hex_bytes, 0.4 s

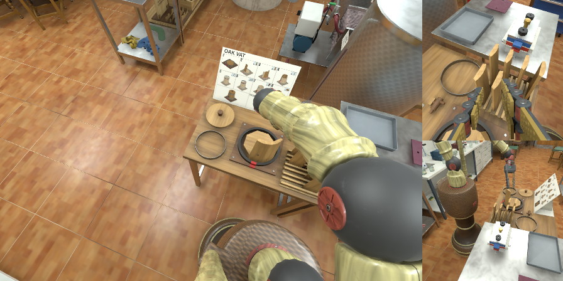R 361 676 364, 69 72 0, 10 -9 -99, 31. Base. Camera 1759, 0 90 44, 100 0 0

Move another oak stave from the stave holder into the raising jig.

908874AC75857B5A95C43800800800
